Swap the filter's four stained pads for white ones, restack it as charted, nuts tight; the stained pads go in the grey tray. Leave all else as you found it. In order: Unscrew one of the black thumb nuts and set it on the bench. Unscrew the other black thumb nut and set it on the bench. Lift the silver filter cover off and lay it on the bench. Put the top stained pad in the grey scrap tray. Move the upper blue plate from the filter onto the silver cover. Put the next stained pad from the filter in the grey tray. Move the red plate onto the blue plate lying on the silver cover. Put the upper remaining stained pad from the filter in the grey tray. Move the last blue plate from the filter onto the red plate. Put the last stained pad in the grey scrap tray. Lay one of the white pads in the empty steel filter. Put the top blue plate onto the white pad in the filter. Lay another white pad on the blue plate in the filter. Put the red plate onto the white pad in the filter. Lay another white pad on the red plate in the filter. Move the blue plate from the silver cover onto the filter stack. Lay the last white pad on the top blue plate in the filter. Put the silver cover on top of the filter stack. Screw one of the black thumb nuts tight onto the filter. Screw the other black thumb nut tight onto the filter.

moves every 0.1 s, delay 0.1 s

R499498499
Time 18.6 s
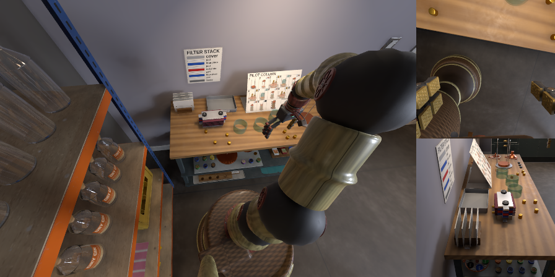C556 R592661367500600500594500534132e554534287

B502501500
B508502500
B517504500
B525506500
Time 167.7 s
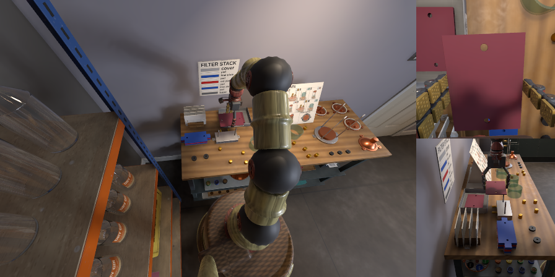C556 R541692421500600499510499401111e541562335

R519500544502501500500
R519500544502501500500
R518504543
R515517537501501499500
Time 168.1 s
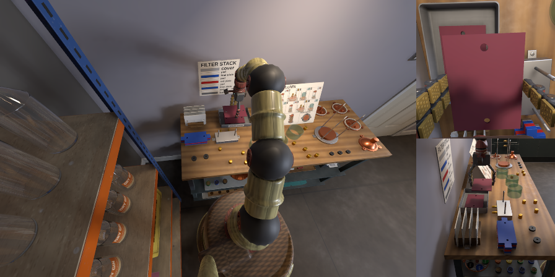C556 R549694440499600499509499400111e545575347

R511530528
R505537515
R501536504
R499528498
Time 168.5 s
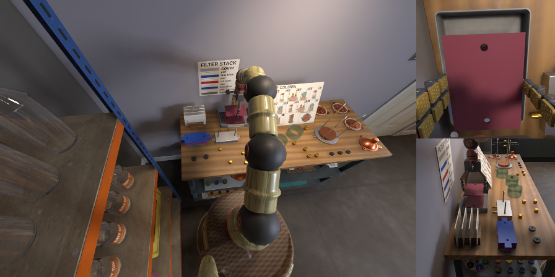C556 R552709448500600499508499400111e546589355

R499519497
R499509498
hold
hold
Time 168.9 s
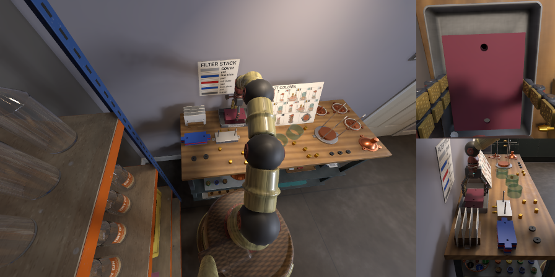C556 R552715448500600500508500400111e547592356

hold
hold
hold
R499498498
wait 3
R499505499
R499512499
R499516498
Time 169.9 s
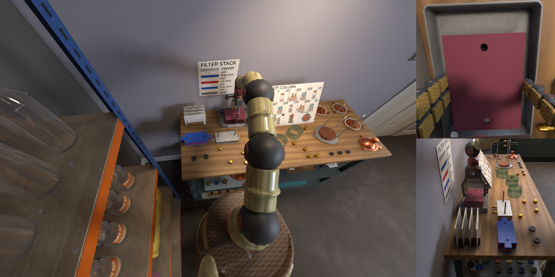C556 R552717448500600500508500400111e546594357

R500514499501501500500
R500512498
R500509498500500500510
R499504498500500500505
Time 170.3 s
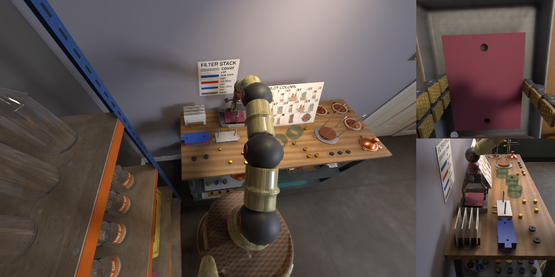C556 R552724448500600500507500400111e547598358

hold
hold
hold
hold
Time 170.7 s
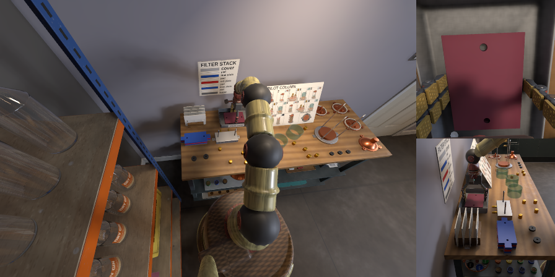C556 R552725448500600500507500400117e547598358

hold
hold
R500487499
R500475499
R500461499
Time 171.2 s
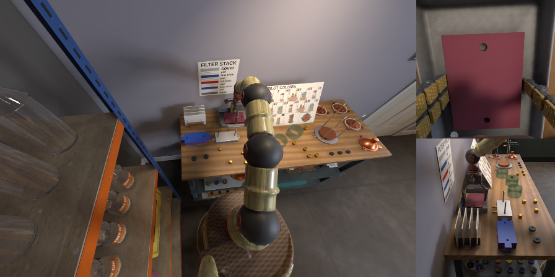C556 R552722448500600500507500400117e547595357

R499455497
R499448499
R497446498500500500492
R486451496
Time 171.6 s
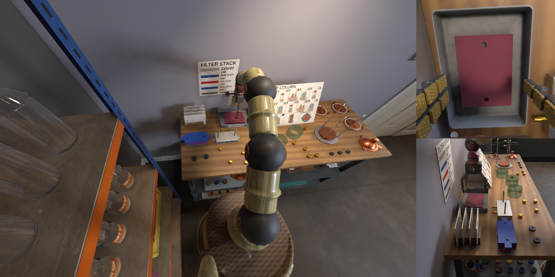C556 R552702448500600501507501400117e546583352

R472459493499499500477
R459474491
R450488489500499500470
R447497488500499500500
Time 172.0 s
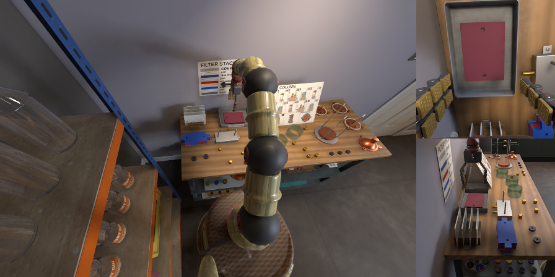C556 R538688446500600500508500400099e538575348

R447497488500498500472
R447497488
R447497488500499501477
R447498488
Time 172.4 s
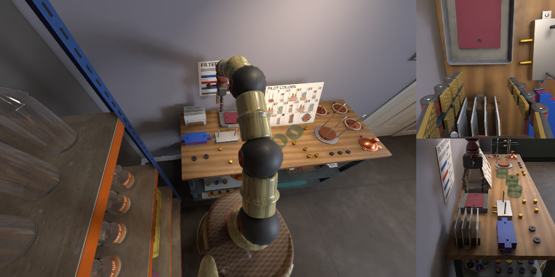C556 R515688441500600501510501401064e527573345

R447497488500499500479
R447497488
R448497489500499501478
R452497489500498501500
